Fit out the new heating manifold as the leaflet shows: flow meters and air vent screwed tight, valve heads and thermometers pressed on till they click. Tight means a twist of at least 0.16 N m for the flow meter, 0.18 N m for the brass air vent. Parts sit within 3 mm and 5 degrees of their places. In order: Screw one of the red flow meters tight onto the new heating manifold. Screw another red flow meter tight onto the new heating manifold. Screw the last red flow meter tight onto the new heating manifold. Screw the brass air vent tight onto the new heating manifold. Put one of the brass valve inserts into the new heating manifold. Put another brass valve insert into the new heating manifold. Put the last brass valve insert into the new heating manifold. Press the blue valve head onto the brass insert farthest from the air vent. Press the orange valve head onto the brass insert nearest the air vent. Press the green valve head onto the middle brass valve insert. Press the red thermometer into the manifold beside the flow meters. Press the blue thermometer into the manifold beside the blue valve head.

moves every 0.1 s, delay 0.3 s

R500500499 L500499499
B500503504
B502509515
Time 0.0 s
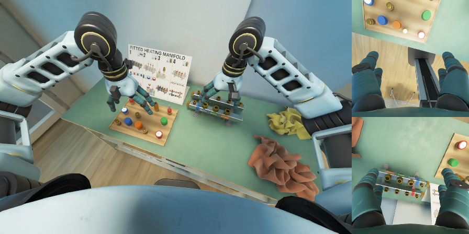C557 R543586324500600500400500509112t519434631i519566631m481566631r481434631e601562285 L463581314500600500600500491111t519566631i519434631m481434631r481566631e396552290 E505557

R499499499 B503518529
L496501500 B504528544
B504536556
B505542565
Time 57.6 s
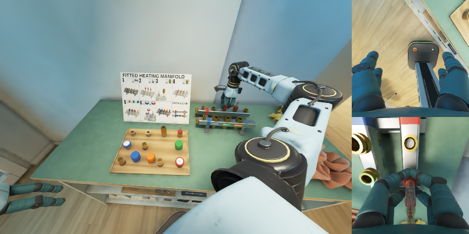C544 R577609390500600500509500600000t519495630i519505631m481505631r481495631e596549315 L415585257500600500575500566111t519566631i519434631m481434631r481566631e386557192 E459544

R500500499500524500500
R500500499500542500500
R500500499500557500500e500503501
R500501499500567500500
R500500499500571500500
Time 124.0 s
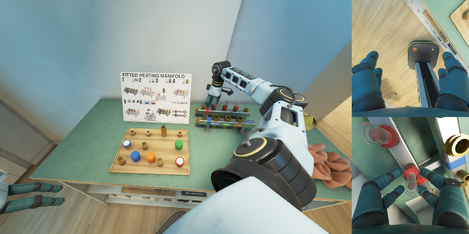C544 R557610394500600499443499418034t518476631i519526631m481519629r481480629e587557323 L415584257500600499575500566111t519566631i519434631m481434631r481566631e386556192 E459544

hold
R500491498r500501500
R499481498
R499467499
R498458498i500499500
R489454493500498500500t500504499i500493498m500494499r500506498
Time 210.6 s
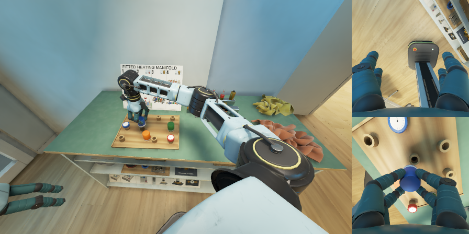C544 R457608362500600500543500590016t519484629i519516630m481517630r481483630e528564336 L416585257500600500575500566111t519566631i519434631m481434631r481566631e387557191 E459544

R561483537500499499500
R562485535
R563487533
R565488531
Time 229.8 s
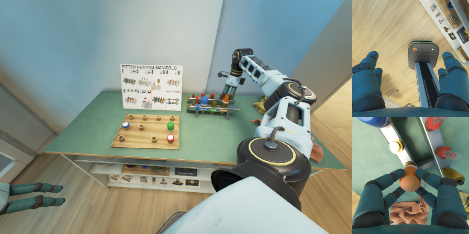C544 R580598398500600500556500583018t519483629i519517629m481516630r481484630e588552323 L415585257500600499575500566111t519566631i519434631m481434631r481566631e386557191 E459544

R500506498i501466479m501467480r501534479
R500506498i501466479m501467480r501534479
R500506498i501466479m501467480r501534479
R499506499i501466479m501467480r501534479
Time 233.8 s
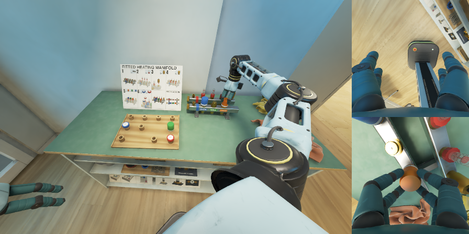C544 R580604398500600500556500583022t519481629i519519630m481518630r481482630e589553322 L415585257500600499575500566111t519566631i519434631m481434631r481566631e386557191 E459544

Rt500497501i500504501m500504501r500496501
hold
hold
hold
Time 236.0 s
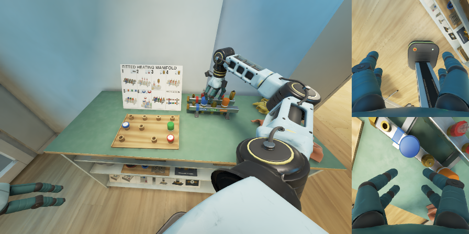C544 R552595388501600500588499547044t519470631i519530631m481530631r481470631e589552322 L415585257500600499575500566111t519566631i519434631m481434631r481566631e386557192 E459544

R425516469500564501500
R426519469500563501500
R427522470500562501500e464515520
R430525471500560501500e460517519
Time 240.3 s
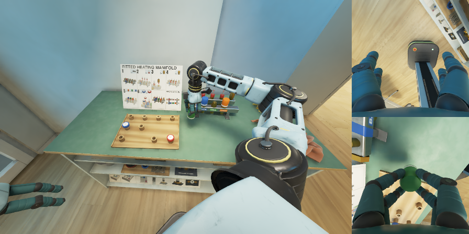C544 R526602370499600500529500404017t519484629i519517630m481516630r481484630e586555325 L415585257500600500575500566111t519566631i519434631m481434631r481566631e386557192 E459544

R556488540
R553491543
R548494544
R541498542
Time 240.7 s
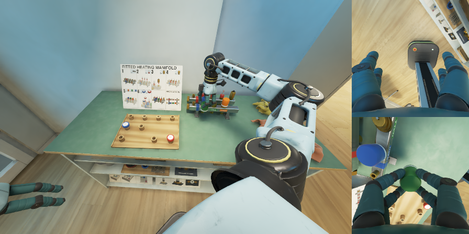C544 R545597381499600499529499404017t519484629i519517630m481516630r481484630e591551321 L415585257500600500575500566111t519566631i519434631m481434631r481566631e386557192 E459544

R530501533
R519504523
R509504513
hold
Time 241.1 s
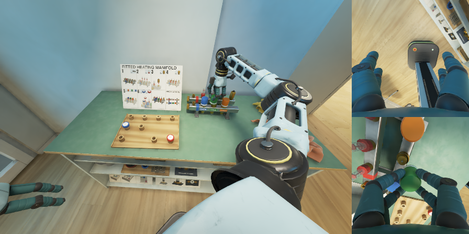C544 R560595395499600498529499404017t519484629i519517630m481516630r481484630e587553324 L415585257500600500575500566111t519566631i519434631m481434631r481566631e386557192 E459544

hold
hold
R500499499
hold
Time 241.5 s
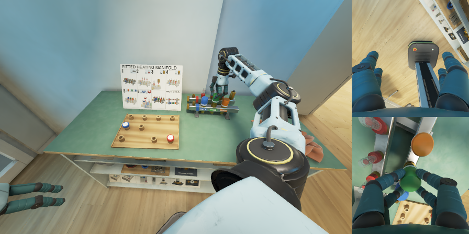C544 R563597400500600499529499404017t519484629i519517630m481516630r481484630e583555327 L415585257500600500575500566111t519566631i519434631m481434631r481566631e386557191 E459544

R500499498501500500500
R500500498
R500501498
R500503499
R500504499
R500506499
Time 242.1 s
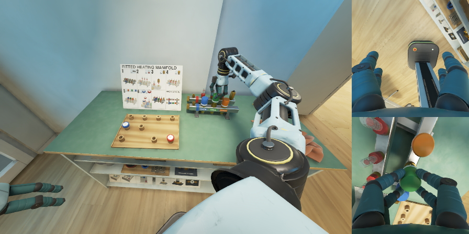C544 R563597400500600500529500404017t519484629i519517630m481516630r481484630e583555327 L415585257500600499575500566111t519566631i519434631m481434631r481566631e386557191 E459544

R500506498
R500506498
R500506498
R500506499
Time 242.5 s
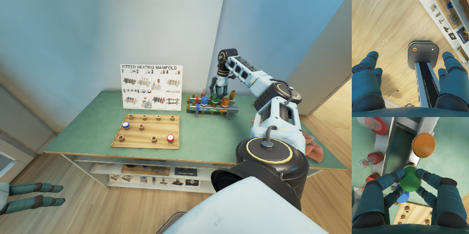C544 R563598400500600500529500404017t519484629i519517630m481516630r481484630e583555327 L415585257500600499575500566111t519566631i519434631m481434631r481566631e386557191 E459544

R500506499
R500506499t499520491i501466480m501467480r501534479
R499506498
R500506498
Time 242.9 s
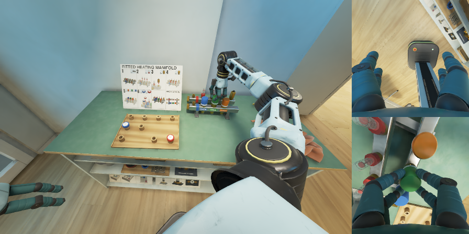C544 R563601400500600500529500404017t519484629i519517630m481516630r481484630e584555326 L415585257500600499575500566111t519566631i519434631m481434631r481566631e386557192 E459544

R500507498
R500508499
R500510499
R500511499i501466480m501466480r501534479
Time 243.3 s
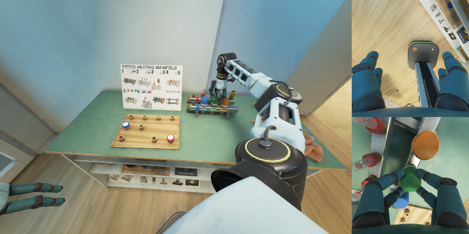C544 R563603400500600500529500404017t519484629i519517630m481516630r481484630e584555326 L415585257500600500575500566111t519566631i519434631m481434631r481566631e387557192 E459544

R500512499
hold
hold
Rt499521489
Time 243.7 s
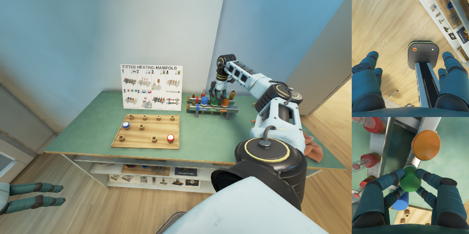C544 R563604400500600501529501404017t519484629i519517630m481516630r481484630e584556327 L415585257500600500575500566111t519566631i519434631m481434631r481566631e387557192 E459544

hold
R500508499
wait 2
R500505499
R500502499
R500499499
R500496499t499522490i500466480m500466479r500535479
hold
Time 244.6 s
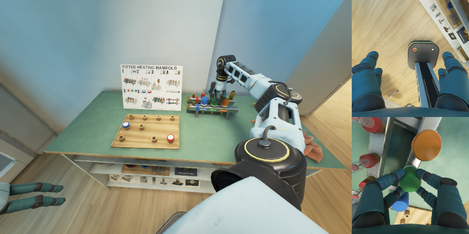C544 R563605400500600501529501404017t519484629i519517629m481516630r481484630e584556327 L415585257500600500575500566111t519566631i519434631m481434631r481566631e387557192 E459544

hold
Rt499519492i500469483m500468482r500532482
Rt499522490i500466480m500465479r500535479
hold
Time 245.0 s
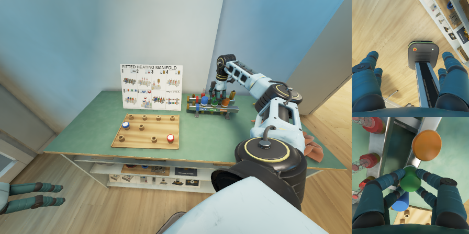C544 R563604400500600500529500404017t519484629i519517629m481516630r481484630e584556326 L415585257500600499575500566111t519566631i519434631m481434631r481566631e386557192 E459544

hold
R500498498
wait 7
R500499498t499516493i500474487m500474487r500526487
Rt500505498i500492497m500492497r500508497
Rt500499500i500501500m500501500r500499500
Rt500497500i500503500m500503500r500497500
Rt500495500i500505500m500506500r500494500
Rt499492501i500509501m500509501r500491501
R500499499t499490502i500510501m500510501r500490501
Rt499494502i500506501m500506501r500494501
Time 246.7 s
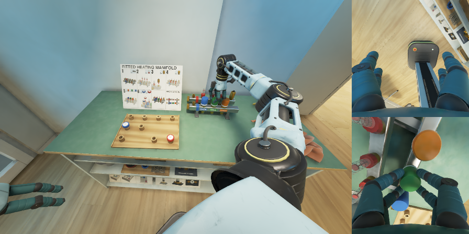C544 R563604400500600500529500404020t520482629i519518630m481518630r481482630e584555326 L415585257500600499575500566111t519566631i519434631m481434631r481566631e386557191 E459544

Rr500498500
Rt500501500
Ri500499500
hold
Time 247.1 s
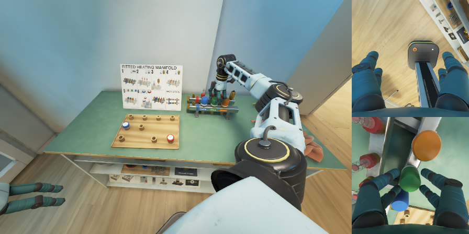C544 R563604400500600500529500404039t519472631i519528631m481527631r481472631e584556326 L415585257500600499575500566111t519566631i519434631m481434631r481566631e386557192 E459544

hold
R500489498
R497480496t500497500i500503500m500503500r500497500
R485472486
R470472474
R457479463
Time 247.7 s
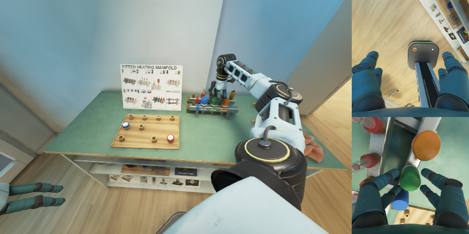C544 R563603400500600500529500404038t519473631i519527631m481528631r481473631e584555326 L415585257500600499575500566111t519566631i519434631m481434631r481566631e386557191 E459544

R449488455
R445497451
R443502450
R442506450
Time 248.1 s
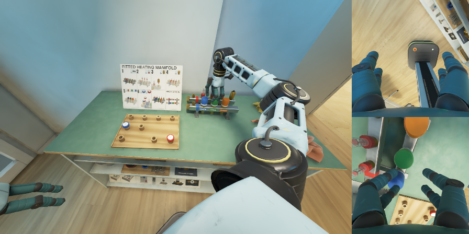C544 R554595392500600501529501404044t519470631i519530631m481530631r481470631e586553324 L415585257500600499575500566111t519566631i519434631m481434631r481566631e386557192 E459544

R442509449
R442512449
R443514450
R443516450
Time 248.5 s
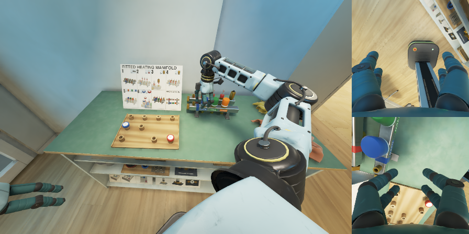C544 R539595379501600501529501404044t519470631i519530631m481530631r481470631e589552322 L415585257500600499575500566111t519566631i519434631m481434631r481566631e386557192 E459544

R443519451
R444521451
R445524453e468520518
R450528456
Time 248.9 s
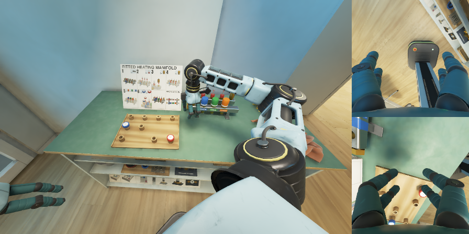C544 R521600364501600501529501404044t519470631i519530631m481530631r481470631e586555325 L415585257500600499575500566111t519566631i519434631m481434631r481566631e386557192 E459544

R456531461
R468529471
R480524481
R491515490
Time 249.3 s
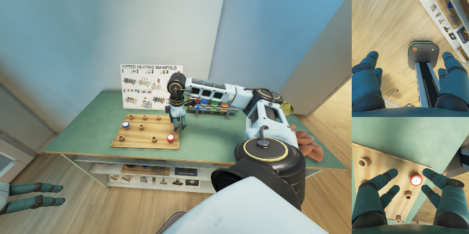C544 R502608348501600500529500404044t519470631i519530631m481530631r481470631e577561330 L416585257500600499575500566111t519566631i519434631m481434631r481566631e387557192 E459544

R497508495
hold
hold
hold
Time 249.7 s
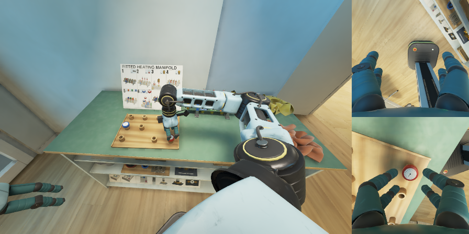C544 R495615342501600500529500404044t519470631i519530631m481530631r481470631e571566333 L416585257500600500575500566111t519566631i519434631m481434631r481566631e387557192 E459544

hold
hold
hold
R501500500
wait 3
R500506500
R500512499t500501500i500499500m500499500r500501500
R500519499t500504499i500494499m500493499r500506499
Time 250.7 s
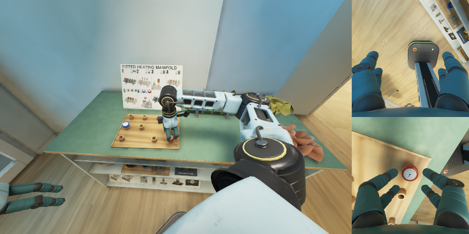C544 R495616342500600500529500404044t519470631i519530631m481530631r481470631e571566332 L416585257500600500575500566111t519566631i519434631m481434631r481566631e387557192 E459544

R501521499t500505500i500496500m500495500r500505500
R501519499t500512500i500489500m500488500r500512500
R501514499t500511500i500489500m500489500r500511500
Rt500510500i500489500m500490500r500510500
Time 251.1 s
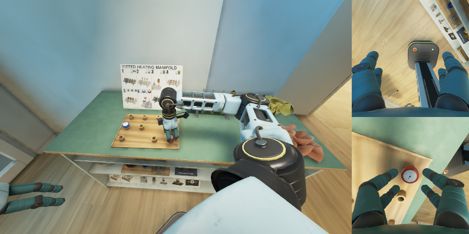C544 R495619342500600500529500404043t519470631i519530631m481530631r481470631e571567332 L416585257500600500575500566111t519566631i519434631m481434631r481566631e387557192 E459544

Rt500508497i500487496m500487496r500512496
R500502499t500516492i500475488m500473487r500525488
Rt500523488i500466480m500464478r500535479
Rt500521490i500468482m500466480r500533481
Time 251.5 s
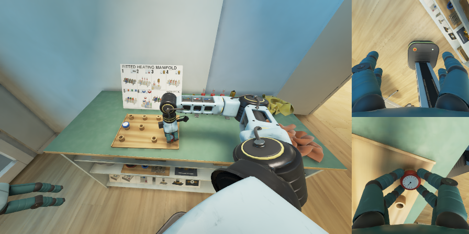C544 R495624342500600500529500404022t519481631i519520631m481520631r481481631e571568332 L416585257500600500575500566111t519566631i519434631m481434631r481566631e387557192 E459544

Rt499521489i500467480m500466479r500534479
Ri500467480m500466479r500534479
hold
R501499499t499520490
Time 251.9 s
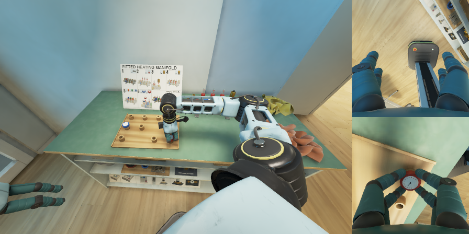C544 R495625342500600500529500404015t520485629i519516630m481516630r481484630e571568332 L415585257500600500575500566111t519566631i519434631m481434631r481566631e387557192 E459544

R501494499
R501487500
R501477500t499515494i500473486m500472486r500528486
R503470502t499513495i500476488m500476488r500524488
R509460510
R518454521t499515494i500474487m500474486r500527486
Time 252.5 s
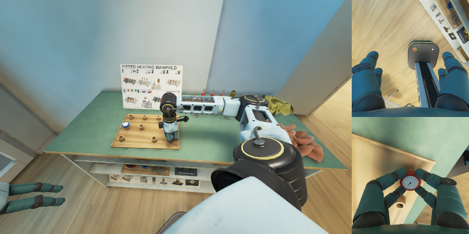C544 R495624342500600500529500404015t520485629i519516630m481516630r481484630e571568332 L416585257500600499575500566111t519566631i519434631m481434631r481566631e387557192 E459544

R528453533500501500500t499517492i500471484m500470483r500530483
R535457542t499520490i500468481m500467480r500533480
R540463548500502500500t499521490i501466480m501466479r501535479
R543468552
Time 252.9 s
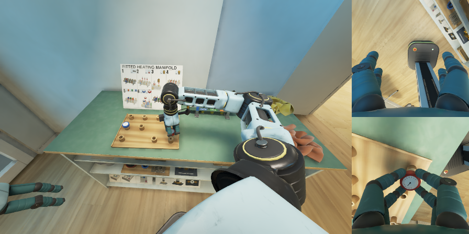C544 R496614344500600500529500404015t520485629i519516630m481516630r481483630e573564332 L416585257500600500575500566111t519566631i519434631m481434631r481566631e387557192 E459544

R545473553m501466479
R546476554500502499500
R547479555
R547482556501502499500
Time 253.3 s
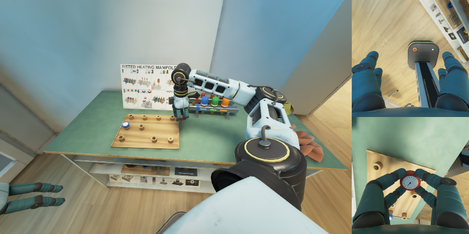C544 R509600360499600500528500404014t520485629i519516630m481515630r481484630e578559330 L415585257500600500575500566111t519566631i519434631m481434631r481566631e387557192 E459544

R548484556
R547486556501502499500
R545487553
R542489549
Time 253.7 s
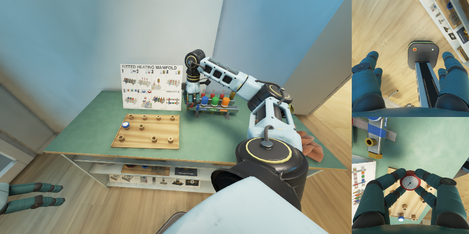C544 R523593377499600499526499403014t520485629i519516630m481515630r481484630e579557329 L415585257500600500575500566111t519566631i519434631m481434631r481566631e387557192 E459544

R533492539
R524495527502501499500t498520490i501466479m501466479r501535478
R514497515
hold
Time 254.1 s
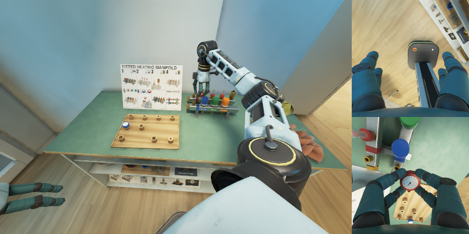C544 R537589395499600498524499403014t520485629i519516630m481515630r481484630e574556332 L415585257500600500575500566111t519566631i519434631m481434631r481566631e386557191 E459544

hold
Rt499515494i501473486m501473485r501528485
Rt499512495i501476488m501476488r501525487
Ri501476488m501476488r501525487
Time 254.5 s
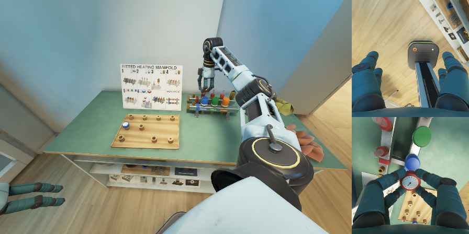C544 R544588402499600499524499403014t519485629i519516630m481515630r481484630e570555334 L416585257500600500575500566111t519566631i519434631m481434631r481566631e387557191 E459544

Ri502476488m502476488r501525487 B501500500
Ri502476488m502476488r502526487 B508498500
Rt498513495i502476488m502476488r502526487 B520494500
Ri502476488m502476488r502526487 B533490500
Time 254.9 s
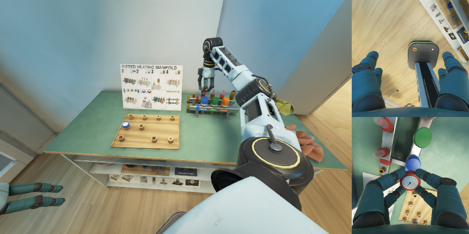C544 R544588402500600500524500403015t520485629i519516630m481516630r481483630e570555334 L416585257500600499575500566111t519566631i519434631m481434631r481566631e387557192 E459544

Ri502476488m502476488r502526487 B541488500
Ri502476488m502476488r502526487 B543487500
Ri502476488m502476488r502526487 B538488500
Ri502476488m502476488r502526487 B527492500
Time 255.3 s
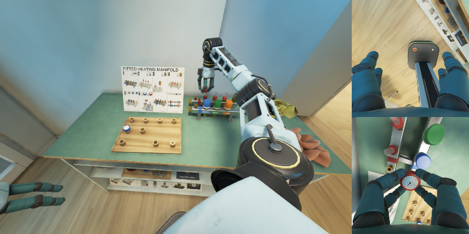C543 R543587403500600500524500403016t519484629i519516630m481516630r481483630e570556333 L415585257500600500575500566111t519566631i519434631m481434631r481566631e387557191 E459544

Ri502476488m502476488r502526487 B513496500
Ri502476488m502476488r502526487
Ri502476488m502476488r502526487
Ri502476488m502476488r502526487
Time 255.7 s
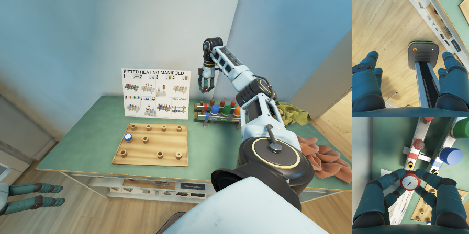C544 R544588402500600499524499403016t519484629i519516630m481516630r481483630e571555332 L416585256500600499575501566111t519566631i519434631m481434631r481566631e387556190 E459544

Ri502476488m502476488r502526487
Ri502476488m502476488r502526487
Ri502476488m502476488r502526487
Ri502476488m502476488r502526487
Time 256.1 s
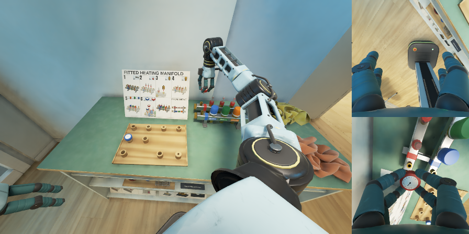C544 R544587402500600500524500403016t519484629i519516630m481516630r481483630e570555335 L415584257500600500575500566111t519566631i519434631m481434631r481566631e386557192 E459544

Ri502476488m502476488r502526487
Ri502476488m502476488r502526487
Ri502476488m502476488r502526487
Ri502476488m502476488r502526487
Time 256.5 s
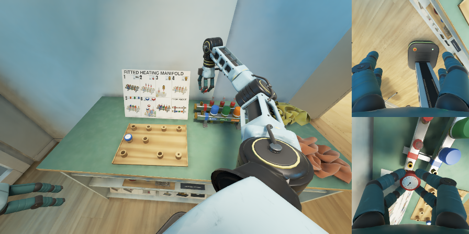C544 R544588402500600500524500403016t519484629i519516630m481516630r481483630e570555334 L416585257500600500575500566111t519566631i519434631m481434631r481566631e386557192 E459544

Ri502476488m502476488r502526487
Ri502476488m502476488r502526487
R500502498i502476488m502476488r502526487
R500509499i502476488m502476488r502526487
R500520499i502476488m502476488r502526487
R500532499i502476488m502476488r502526487
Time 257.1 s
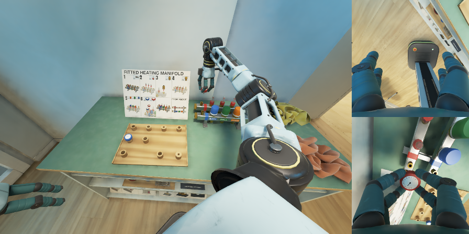C544 R544588402500600500524500403016t519484629i519516630m481516630r481483630e570555334 L416585257500600499575500566111t519566631i519434631m481434631r481566631e386557192 E459544

R500537499i502476488m502476488r502526487
R500533499t499516493i502473485m502472485r502529484
R499524499t499518492i502469482m502469482r502533481
Rt499520490i502466479m502466479r502535478
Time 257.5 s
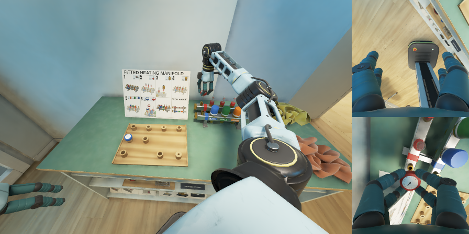C544 R544595403500600500524500403016t519484629i519516630m481516630r481483630e571557333 L416585257500600499575500566111t519566631i519434631m481434631r481566631e387557192 E459544

R500505498t499519491i502469481m502468481r502533480
Rt498512495i502477488m502476488r502526487
Ri502477488m502476488r502526487
Ri502476488m502476488r502526487
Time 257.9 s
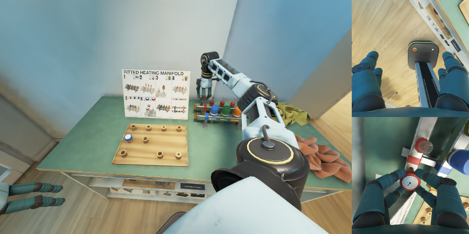C544 R543602403500600500524500403015t519485629i519516629m481515630r481484630e572559333 L415585257500600499575500566111t519566631i519434631m481434631r481566631e386557191 E459544

Ri502476488m502476488r502526487
Ri502476488m502476487r502526486
Ri502477488m502476487r502526486
R499498498i502477488m502476487r502526486
Ri502477488m502476487r502526486
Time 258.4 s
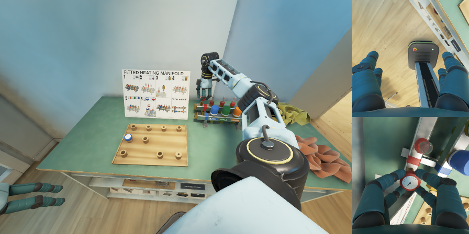C544 R544603403500600500523500403016t519484629i519516629m481516630r481483630e573559332 L415585257500600499575500566111t519566631i519434631m481434631r481566631e386557192 E459544

Ri502476488m502476487r502526486
Ri502476489m502476488r502526487
Ri502476488m502476488r502526487
Ri502476488m502476488r502526487
Ri502476488m502476488r502526487
Ri502476488m502476488r502526487
R500500499i502476488m502476488r502526487
R500501499t499513496i502476488m502476488r502526487
R500503499i502476488m502476488r502526487
R500505498i502476488m502476488r502526486
R500506498t499513495i502476488m502476488r502526486
R500506498i502477488m502476488r502526487
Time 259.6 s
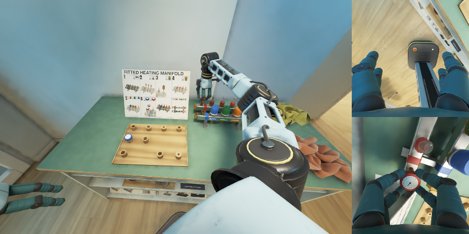C544 R543603403500600500524500403016t519484630i519516630m481516630r481483630e573559332 L415585257500600499575500566111t519566631i519434631m481434631r481566631e386557192 E459544

R500506499i503477488m503476488r502526487
R500506499i503477488m503476488r502526487
R500507499i503477488m503476488r503526487
R500508499t498514494i503475487m503475487r502527485
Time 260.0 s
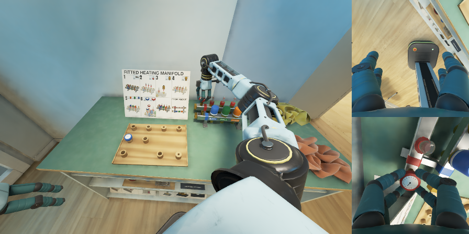C544 R543605402500600500523500403016t519484630i519516630m481516630r481483630e573560332 L415585257500600499575500566111t519566631i519434631m481434631r481566631e386557192 E459544

R500508499t498513495i503476488m503476488r503527486
R500507499i503477488m503476488r503526486
R500508499t499515494i503473486m503473486r502529484
R500509499t499518492i502470482m502469482r502532480
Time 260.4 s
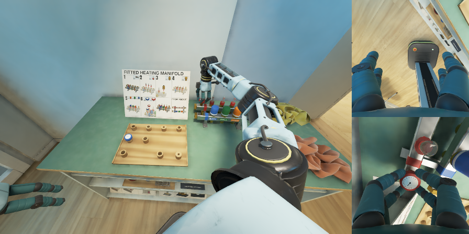C544 R543607403500600500523500403016t519484630i519516629m481516630r481483630e573561332 L415585257500600500575500566111t519566631i519434631m481434631r481566631e387557192 E459544

R500511499t499520490i502467479m502466479r502535477
R500510499i502467480m502466480r502535478
R500509499t498519491i502467479m502466479r502535478
Ri502467479m502467479r502535478
